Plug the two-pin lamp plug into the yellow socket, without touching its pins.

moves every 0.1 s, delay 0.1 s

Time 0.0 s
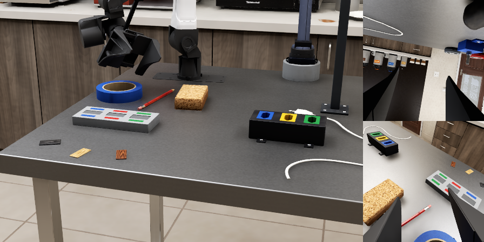C520 R479569548534540415418468453075 L635570497475547415596501473075

hold
R503500499499498502500
R507499497498495505500
R512498495496491509500
R516497493494487512500
R518496493493485515500
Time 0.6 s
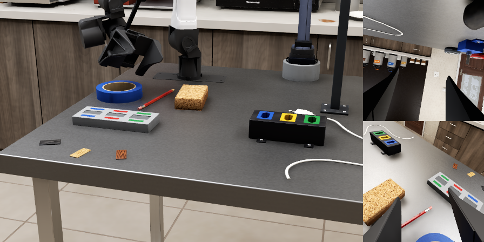C520 R482569547536540416422464449075 L635570497475547415596501472075

R517495493492485516497
R516495493491485516500
R517497493491485515500
R517497493491484515500
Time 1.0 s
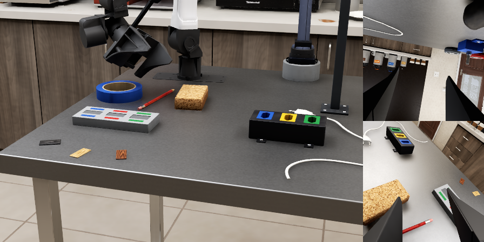C520 R489568545545540420440448440072 L635570497475547415596501473075

R517497493491484515500
R516497493490484515500
R517499494491485514500
R518500494491485514500
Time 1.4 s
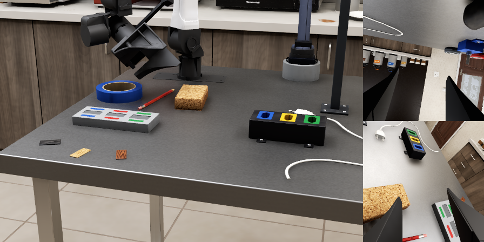C520 R495568543554540426462433436072 L635570497475547415596501473075

R518501494490484515497
R516502494490484515500
R516502494490484515500
R516503494490484515500
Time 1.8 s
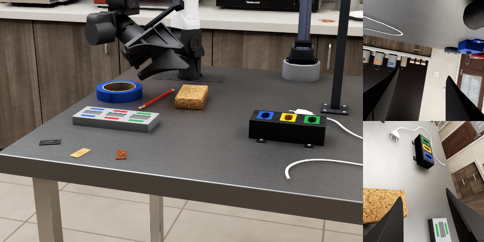C520 R503568541562541433485422439069 L635570497475547415596501473075

R516504494490484514500
R515504494490485514500
R515505493490485514500
R515505493490484514497
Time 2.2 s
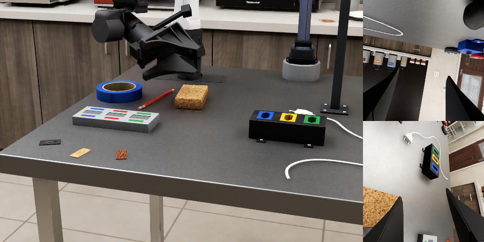C520 R509570539568544441509415448069 L635570497475547415596501473075

R515505493490484514500
R516505493490484514500
R516506493491484513500
R516506493490484513500
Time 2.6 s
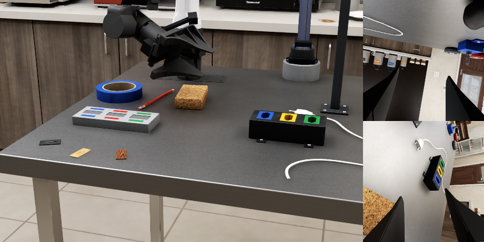C520 R516572538572548449532413462066 L635570497475547415596501473075

R516505492490484513500
R516505492490485513497
R516505492490484513500
R516506492490484512500
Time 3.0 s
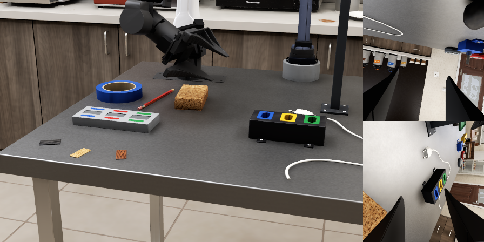C520 R523573536573554458550416480063 L635570497475547415596501473075

R516505492489484512500
R517505492489485512500
R517505492489485513500
R517505491489485513500
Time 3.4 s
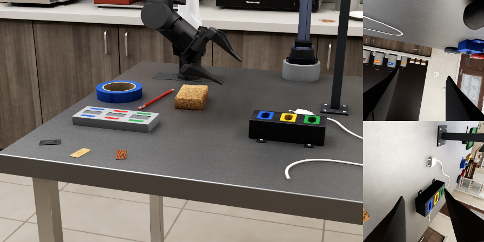C520 R529575534573559466564423502063 L635570497475547415596501473075

R517505491489484512497
R517505491489484512500
R517505491489484512500
R516504491489485512500
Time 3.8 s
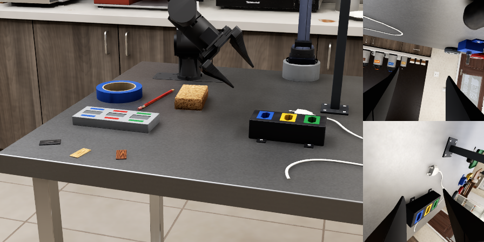C520 R536577533570566473572434524060 L635570497475547415596501473075

R516504491489485512500
R516505491489484512500
R517505491488484512500
R517505491489485511500
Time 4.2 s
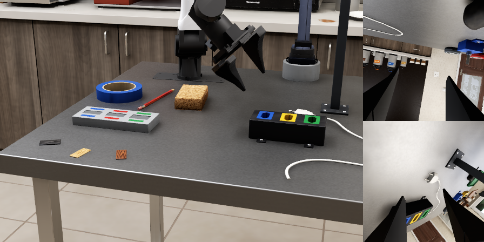C520 R542579531565573477573450546060 L635570497475547415596501473075

R517505492489485511497
R517505491489484512500
R518505490489484512500
R518505490489484511500
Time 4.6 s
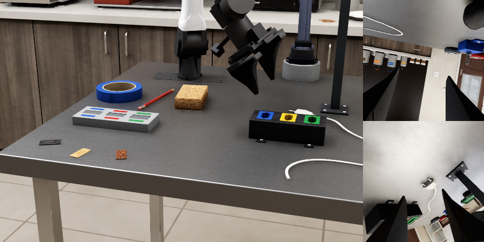C520 R548581529558579479568467565057 L635570497475547415596501473075

R518505492489485511500
R518505492489485511500
R519505491489484511500
R517504491490486510500
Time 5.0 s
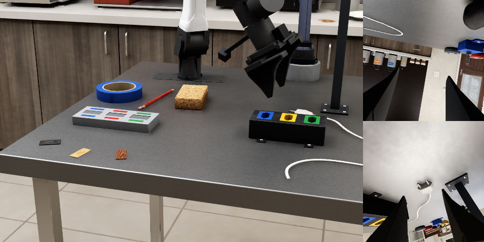C520 R554583527551584480557485580057 L635570497475547415596501473075

R514502493492489508500
R510501494494493505500
hold
hold
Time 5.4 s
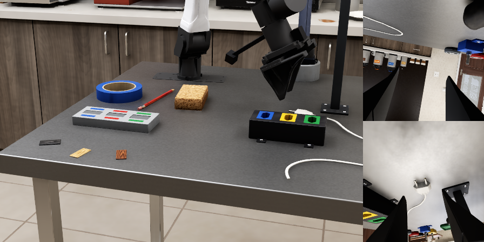C520 R559585526545587478546498589057 L635570497475547415596501473075

hold
R510501492498500500495
R516503488498501500500
R521508485497502499500
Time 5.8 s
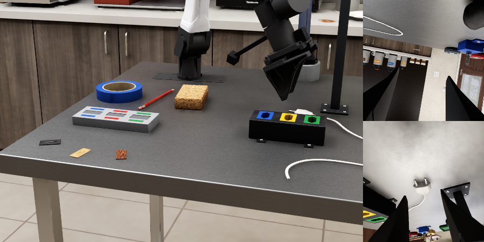C520 R560585525544587478546499589052 L635570497475547415596501472075

R519514487
R513521492499502500500
R507526498500501501500
R503523501
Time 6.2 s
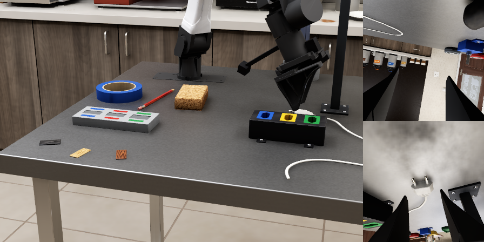C520 R566591521544586476547500588052 L635570497475547415596501473075

R500520503
R499515503
R499513503
hold
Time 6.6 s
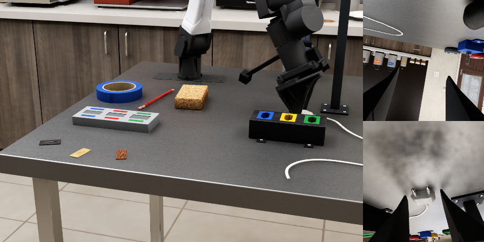C520 R566595521545586475547501588052 L635570497475547415596501473075

hold
R499513503
R499515503
R499516503
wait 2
R499516503502501501460
R499516503502501501460
R498515502501500502460
hold
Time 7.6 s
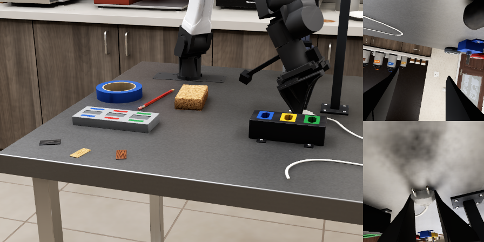C520 R567595521545586475547500588034 L635570497475547415596501473075

R498516503
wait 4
R489503504501497501500
R480492505501494500500
R470489507501490500500
R463490507500488500500
R461492505499487500500
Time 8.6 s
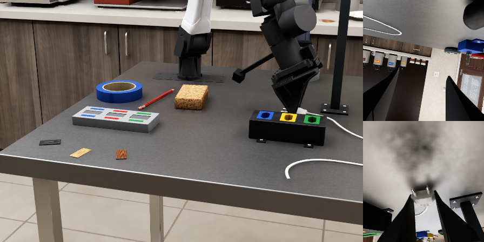C520 R561593522546586479541499591034 L635570497475547415596501473075

R463495503499487499500
R463502505500487499500
R464510507502487500500
R471512508502490500500
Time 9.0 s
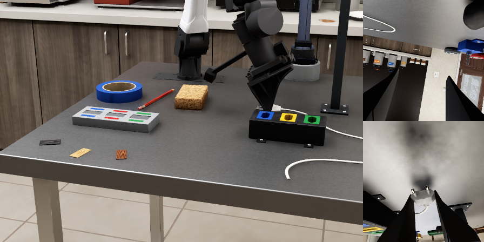C520 R547593523549586487526500597034 L635570497475547415596501473075

R480511506502493499500
R489509506
R494507506503498500500
hold
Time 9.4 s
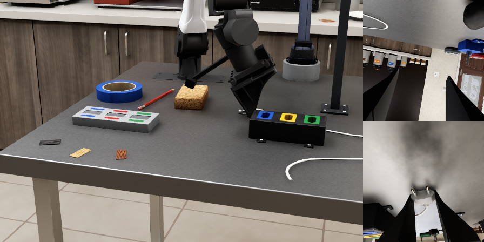C520 R539595524550586491516501599034 L635570497475547415596501473075

R498506506
R498506506503500500520
hold
hold
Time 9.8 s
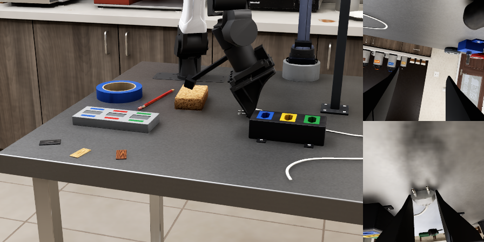C520 R539595523550586491516501599048 L635570497475547415596501473075

hold
R498506507504499501500
R500502505503500505500
R501498503503501510500
R501495501503501515500
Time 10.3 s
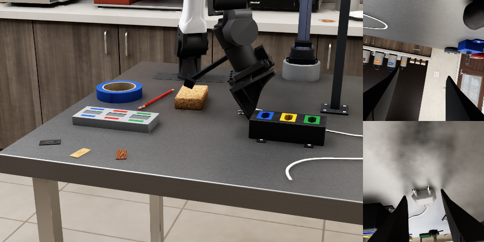C520 R539595524547588491516501599054 L635570497475547415596501473075

R502493499503500518500
R502492498502500519500
R501493499502500520500
R501496500503500520500
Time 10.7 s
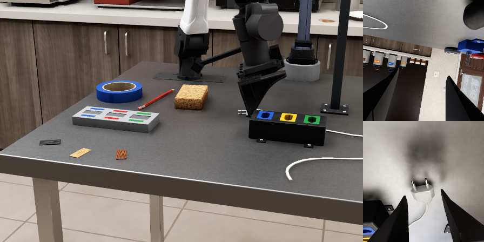C520 R539593524527596494516502599054 L635570497475547415596501473075

R501499500503500520500
R502501500503501519500
R502501500502501519500
R502500499502500519500
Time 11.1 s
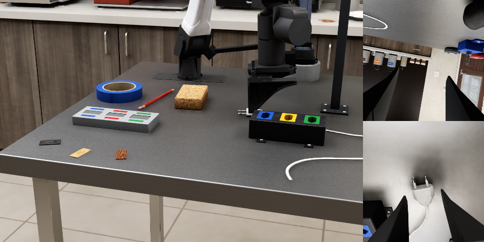C520 R539592524502600497516502599054 L635570497475547415596501473075

R501500499502500520500
R501500499503500520500
R501501499503500520500
R502501499502500520500
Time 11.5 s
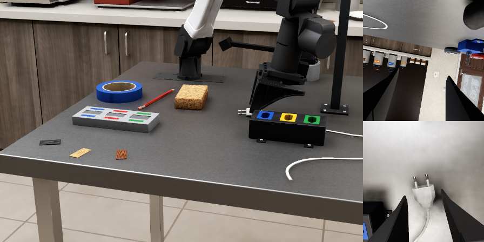C520 R539592524478598500515503599054 L635570497475547415596501473075

R501500500502500519500
R501500500502500516500
R501500500501500512500
R501500500501500508500
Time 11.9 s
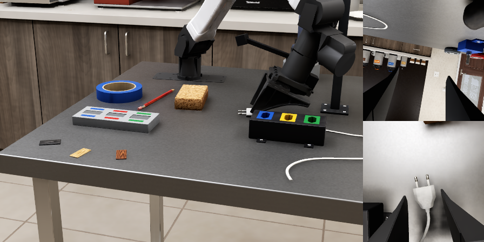C520 R540592524460591503514503599054 L635570497475547415596501473075

hold
hold
hold
R500506502500500502500
R500511503500500503500
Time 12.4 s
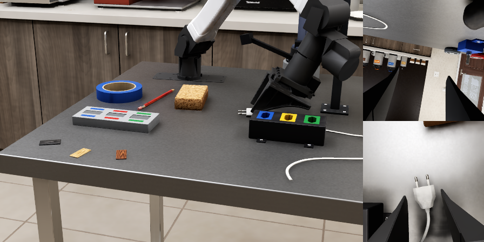C520 R540592524455589503514503599054 L635570497475547415596501473075

R500514503
R499514503
R499512502
R499509501
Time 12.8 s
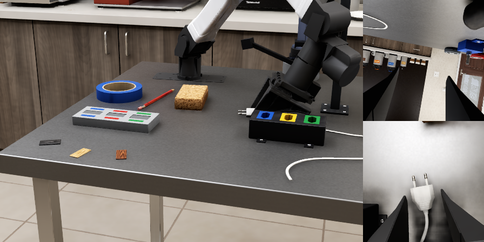C520 R540595524454589503514504599054 L635570497475547415596501473075

R499507501
R499507501500500502500
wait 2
R499507501500500502460
R499507501500500502460
R499507501500500502460
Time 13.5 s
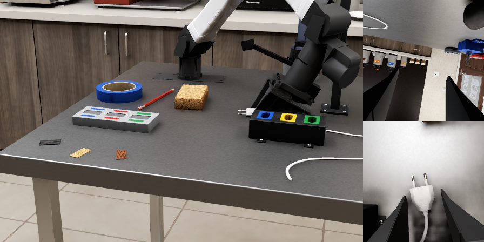C520 R540595524453588503514504599054 L635570497475547415596501473075

R500507501500500502465
hold
hold
hold
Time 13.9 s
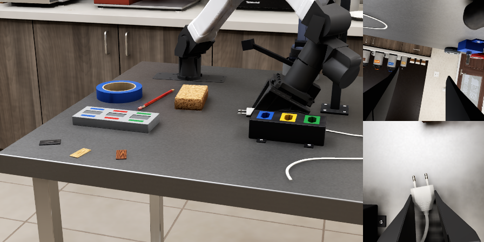C520 R540595524453588503514504599034 L635570497475547415596501473075

hold
R493501500503502498500
R486495500506505494500
R480488499508507488500
R476481497508510484500
R477477495506510481500
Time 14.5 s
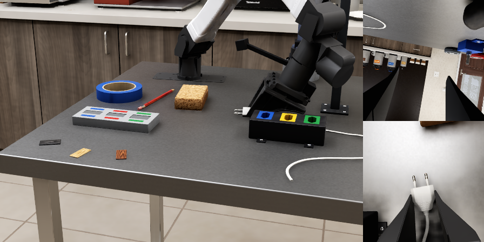C520 R536594524459590511519497598034 L635570497475547415596501473075

R482476495504509480500
R490477492499507479500
R496478490495506479500
R503478487491504480500
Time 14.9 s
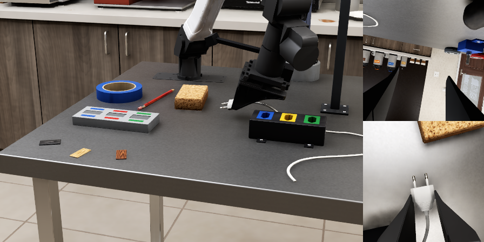C520 R529589523483596521528485595034 L635570497475547415596501472075

R509478486488503481500
R513478487487502482500
R517478487487502482500
R519479487487502482500
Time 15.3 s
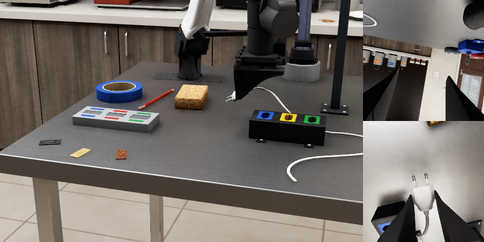C520 R532582517508599508530490595034 L635570497475547415596501472075

R519479487488501481500
R518479487489501480500
R516479486489502479500
R515481485490502479500
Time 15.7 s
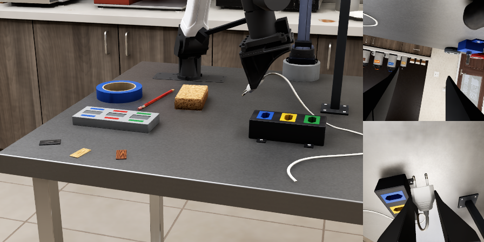C520 R539575513530595494530496595034 L635570497475547415596501473075

R513484484491502479500
R512487482492502479500
R511490480492502479500
R511493478492502479500
